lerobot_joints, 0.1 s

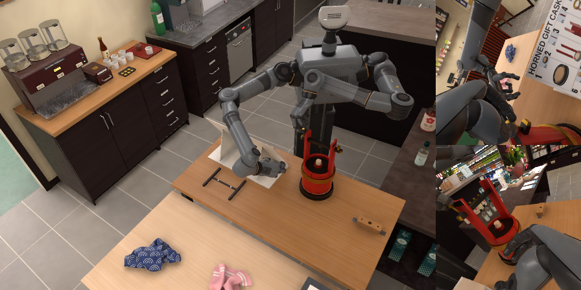R joints 52 76 -57 85 141 -94 -23, 436 -281 236, -82 20 -53, 38 90 -24, 43, tips 17 17 123, 26 76 125, 6 77 125, -13 40 67. L joints 84 22 -66 131 53 -98 54, 346 -149 355, 26 25 -93, -52 85 8, 2, tips 17 -37 123, 24 -54 123, 6 -58 125, -14 -43 57. Torso joints 777. Base. Camera 1499 -364 1361, -73 -11 -68, -4 99 -12
{"right_j1.pos": 51.6, "right_j2.pos": 75.6, "right_j3.pos": -57.5, "right_j4.pos": 85.4, "right_j5.pos": 141.3, "right_j6.pos": -94.0, "right_j7.pos": -23.1, "right_grip.pos": 44, "right_thumb_x.pos": 16.8, "right_thumb_y.pos": 17.2, "right_thumb_z.pos": 123.1, "right_index_x.pos": 26.2, "right_index_y.pos": 76.0, "right_index_z.pos": 124.7, "right_middle_x.pos": 5.6, "right_middle_y.pos": 76.5, "right_middle_z.pos": 124.6, "right_ring_x.pos": -13.1, "right_ring_y.pos": 40.3, "right_ring_z.pos": 66.8, "left_j1.pos": 84.4, "left_j2.pos": 22.0, "left_j3.pos": -66.4, "left_j4.pos": 131.2, "left_j5.pos": 53.2, "left_j6.pos": -97.7, "left_j7.pos": 53.6, "left_grip.pos": 3, "left_thumb_x.pos": 16.6, "left_thumb_y.pos": -37.4, "left_thumb_z.pos": 123.2, "left_index_x.pos": 24.2, "left_index_y.pos": -54.3, "left_index_z.pos": 123.3, "left_middle_x.pos": 5.6, "left_middle_y.pos": -58.3, "left_middle_z.pos": 124.8, "left_ring_x.pos": -13.6, "left_ring_y.pos": -43.1, "left_ring_z.pos": 56.6, "t1.pos": 776.6, "forward.pos": 0.0, "left.pos": 0.0, "turn_left.pos": 0.0}

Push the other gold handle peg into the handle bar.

{"right_j1.pos": 51.7, "right_j2.pos": 75.5, "right_j3.pos": -57.5, "right_j4.pos": 85.3, "right_j5.pos": 141.3, "right_j6.pos": -94.1, "right_j7.pos": -23.1, "right_grip.pos": 45, "right_thumb_x.pos": 16.9, "right_thumb_y.pos": 17.3, "right_thumb_z.pos": 123.1, "right_index_x.pos": 26.1, "right_index_y.pos": 75.7, "right_index_z.pos": 124.7, "right_middle_x.pos": 5.6, "right_middle_y.pos": 76.4, "right_middle_z.pos": 124.6, "right_ring_x.pos": -13.1, "right_ring_y.pos": 40.3, "right_ring_z.pos": 66.9, "left_j1.pos": 84.3, "left_j2.pos": 22.2, "left_j3.pos": -66.5, "left_j4.pos": 131.2, "left_j5.pos": 53.4, "left_j6.pos": -97.3, "left_j7.pos": 52.5, "left_grip.pos": 0, "left_thumb_x.pos": 17.0, "left_thumb_y.pos": -48.4, "left_thumb_z.pos": 119.3, "left_index_x.pos": 24.2, "left_index_y.pos": -51.1, "left_index_z.pos": 122.0, "left_middle_x.pos": 5.6, "left_middle_y.pos": -50.5, "left_middle_z.pos": 121.9, "left_ring_x.pos": -13.5, "left_ring_y.pos": -43.2, "left_ring_z.pos": 56.6, "t1.pos": 776.6, "forward.pos": 0.0, "left.pos": 0.0, "turn_left.pos": 0.0}
